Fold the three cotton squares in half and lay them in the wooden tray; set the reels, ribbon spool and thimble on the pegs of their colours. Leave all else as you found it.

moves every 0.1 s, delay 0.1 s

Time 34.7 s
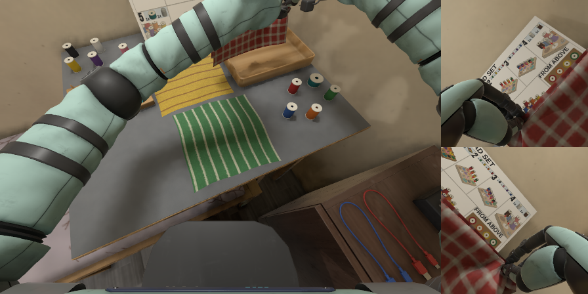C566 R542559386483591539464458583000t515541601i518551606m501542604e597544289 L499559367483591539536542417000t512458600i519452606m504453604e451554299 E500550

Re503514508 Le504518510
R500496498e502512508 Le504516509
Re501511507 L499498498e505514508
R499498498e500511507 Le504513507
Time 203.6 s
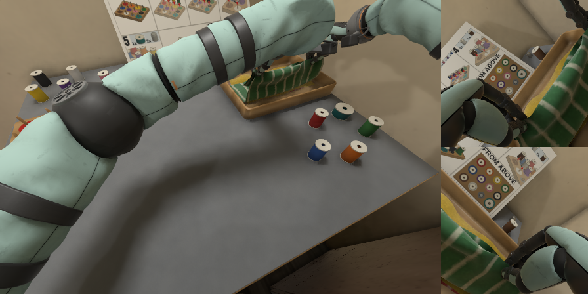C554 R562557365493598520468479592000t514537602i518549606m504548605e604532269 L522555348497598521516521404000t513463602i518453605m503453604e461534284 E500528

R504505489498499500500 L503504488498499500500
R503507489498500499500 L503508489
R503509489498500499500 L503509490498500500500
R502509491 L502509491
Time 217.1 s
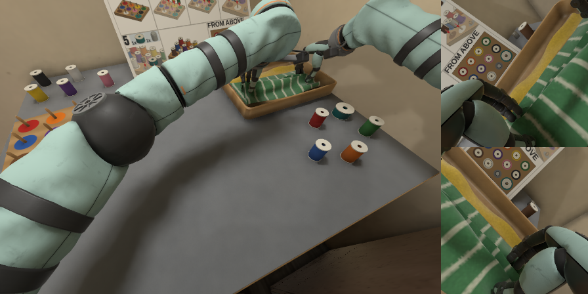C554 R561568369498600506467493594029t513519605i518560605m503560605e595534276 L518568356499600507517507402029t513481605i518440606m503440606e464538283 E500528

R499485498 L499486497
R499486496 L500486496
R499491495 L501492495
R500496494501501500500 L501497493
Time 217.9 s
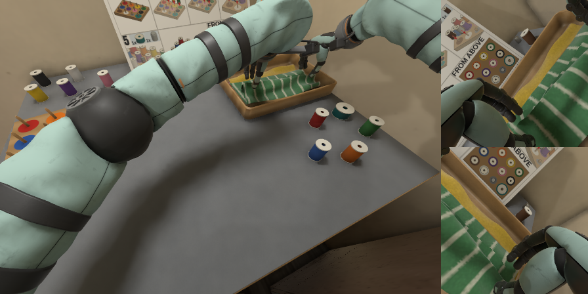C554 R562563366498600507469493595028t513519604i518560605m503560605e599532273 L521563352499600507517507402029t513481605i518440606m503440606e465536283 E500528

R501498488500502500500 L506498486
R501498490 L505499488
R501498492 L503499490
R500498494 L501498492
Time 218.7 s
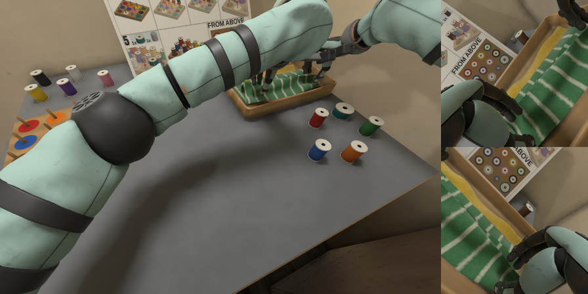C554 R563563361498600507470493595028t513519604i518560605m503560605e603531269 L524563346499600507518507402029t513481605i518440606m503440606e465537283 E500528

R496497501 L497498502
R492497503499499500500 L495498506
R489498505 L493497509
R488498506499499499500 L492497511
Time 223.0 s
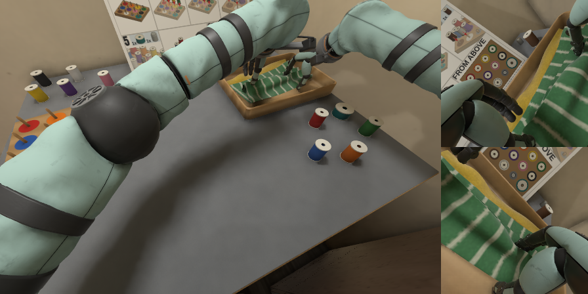C554 R555572365501600499467501594059t513519604i518589604m503592605e593534277 L519563357499600507517507402029t513481605i518440606m503440606e467535282 E500528

R499497499496500498500
R499498498497500499500
R500498496498500499500
R501499494
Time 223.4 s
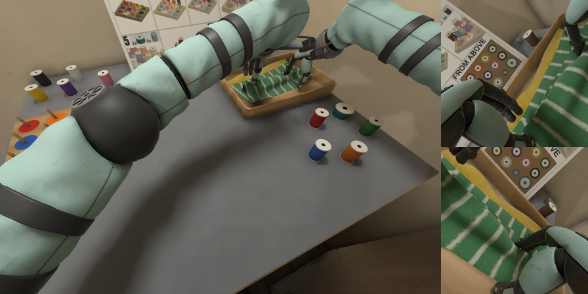C554 R555572365502600494467506594059t513519604i518589604m503593605e591533278 L519563357499600507517507402029t513481605i518440606m503440606e467535282 E500528

R502499492
R503499491
R503499490
R502499491
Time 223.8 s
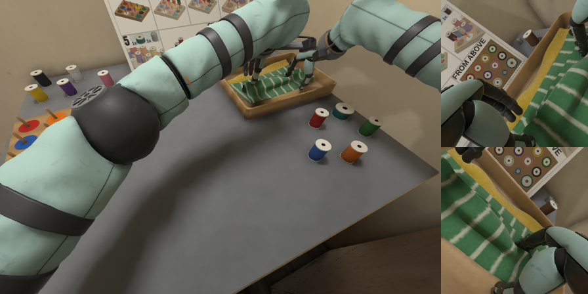C554 R557572362503600494467507594060t513519604i518589604m503594604e595533276 L519563357499600507517507402029t513481605i518440606m503440606e467535282 E500528

R501499492
R502499494
hold
hold
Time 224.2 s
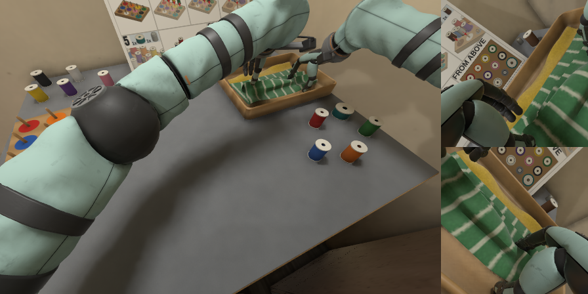C554 R558572360503600494467507594060t513519604i518589604m503594604e597533274 L519563357499600507517507402029t513481605i518440606m503440606e467535282 E500528

hold
R499494498500500500500
R499489499500500501500
R499485501501500501500
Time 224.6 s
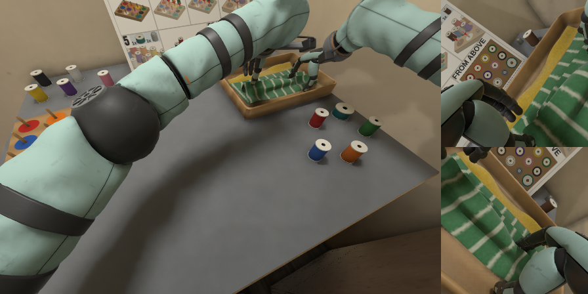C554 R558570360502600494466506594059t513519604i518590604m503593605e597532274 L519563357499600507517507402029t513481605i518440606m503440606e467534282 E500528

R498484501502500501500
R498489500502500501500
hold
hold
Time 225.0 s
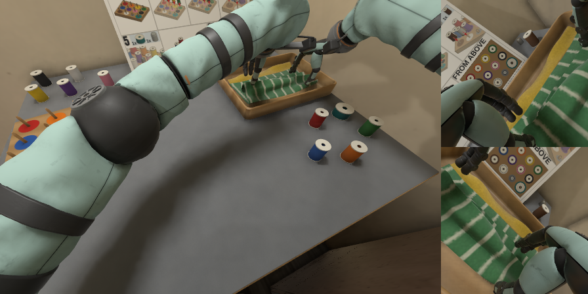C554 R557566360501600496466504594059t513519604i518590604m503592605e597531274 L519563357499600507517507402029t513481605i518440606m503440606e467535282 E500528

R499498499
hold
R499495500501500500500t500499500i500494501m500492500
R500492501502500500500i500488501m500486500
R501491504503500500500i500487501m500487500
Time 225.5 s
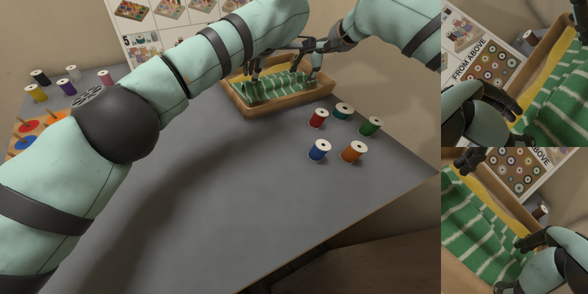C554 R557565361501600497466503594053t513519604i518583606m503585605e597531274 L519563357499600507517507402029t513481605i518440606m503440606e467535282 E500528

R503491507504500501500i500491499m500487500
R504493509505500501500i500491499m500487500
R504496510504500501500i500489500m500488500
R504498510503500501500i500488500m500488500
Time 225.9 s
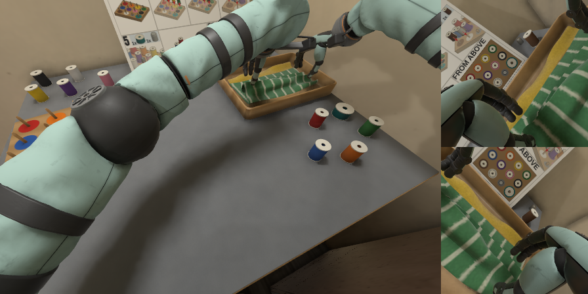C554 R559562366499600503466497594038t513518604i517570605m503569605e596531275 L519563357499600507517507402029t513481605i518440606m503440606e467535282 E500528

R504499509503500501500t500504499i500498500m501500500
R504499507t501517496i500492499m500497499
R503499505502500500500t500499500i500496500m500497500
R501499503t501508498i500490498m500494499
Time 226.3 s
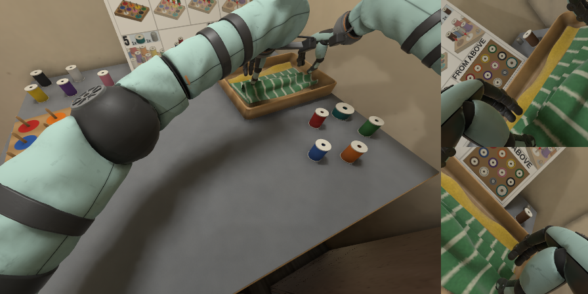C554 R561563370498600506466493594022t513527603i517561605m504563605e594532276 L519563357499600507517507402029t513481605i518440606m503440606e467535282 E500528

Rt500491502i500500501m500497501
R499498499i500502501
hold
Ri500501500
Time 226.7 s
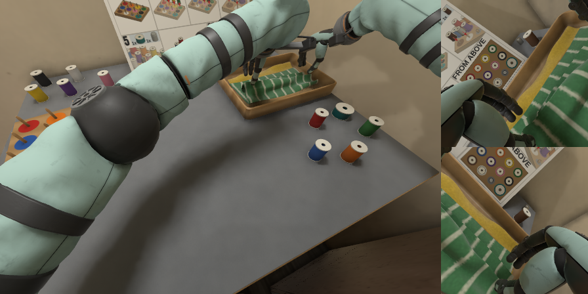C554 R562563370498600507466493594027t513520604i518560606m504561605e594533276 L519563357499600507517507402029t513481605i518440606m503440606e467535282 E500528

R499499498 L499500498
R499502498 L499502498
R499506499 L499505498
R498509499500501500500 L500508498
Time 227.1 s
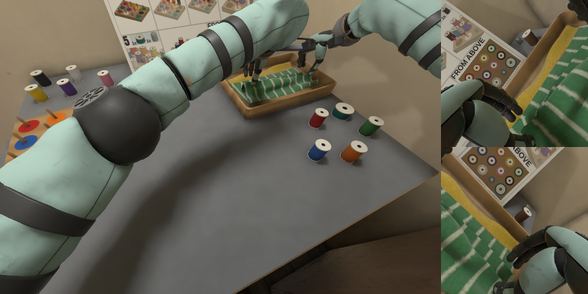C554 R562565371498600507466493594029t513519605i518560605m504561605e594534276 L519564357499600507517507402029t513481605i518440606m503440606e467535282 E500528

R498510499 L500509498
R499508499 L499508498
R499506498 L499506498
R499505498 L499504498
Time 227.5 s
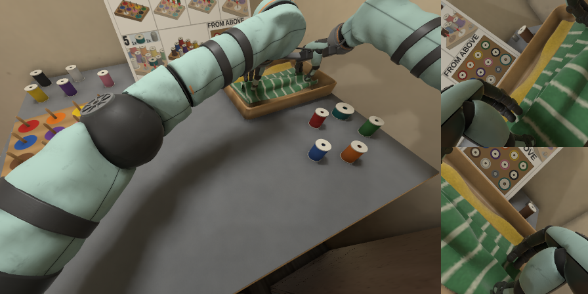C554 R561569371498600507467493594029t513519605i518560605m504561605e594536276 L520568357499600507517507402029t513481605i518440606m503440606e468537282 E500528

hold
L498500498
hold
hold
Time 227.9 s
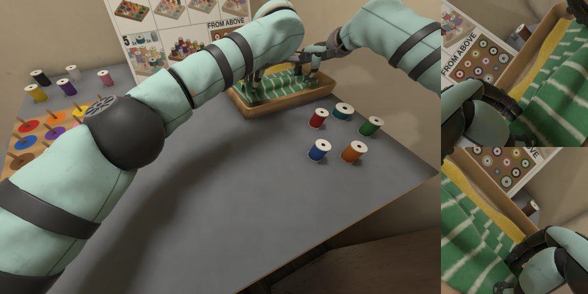C554 R561570371498600507467493594029t513519605i518560605m504561605e594536276 L520569357499600507517507402029t513481605i518440606m503440606e468538281 E500528

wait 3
L498497497
hold
L498498497
hold
hold
Rt500504500i500497500m500497500 Lt500496500i500504500m500504500
Rt500506500i500494500m500495500 Lt500494500i500506500m500506500
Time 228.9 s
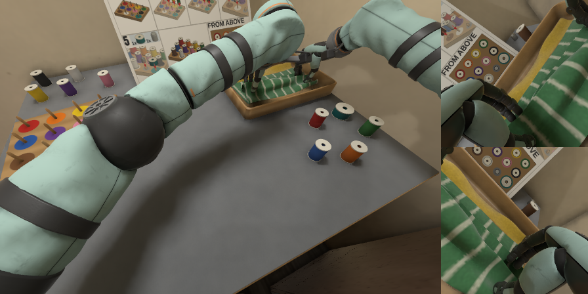C554 R561570371498600507467493594029t513519605i518560605m504560605e594536276 L520569357499600507517507402028t513481605i518440606m503440606e468538282 E500528

Rm500494500 Li500506500m500506500
Rt500505500i500494500m500494500 Lt500495500i500506500m500506500
Rt500504500i500494500m500494500 Lt500495500i500506500m500506500
Rt500505500i500494500m500494500 Lt500495500i500506500m500506500
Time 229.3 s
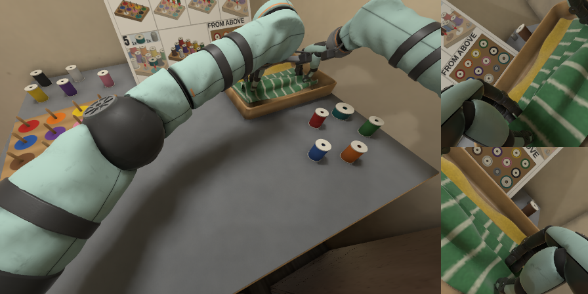C554 R561570371498600507467493594016t513525605i518553606m504553606e594536276 L520569357499600507517507402014t513475605i518448606m503447606e468538282 E500528

Rt500505500i500494500m500494500 Lt500495500i500506500m500506500
Rt499505500i500494500m500494500 Lt500495500i500507500m500506500
Rt499505500i500494500m500494500 Lt500494499i500507499m500506499
Rt500505500i500493499m500494500 Lt500494499i500508498m500506499
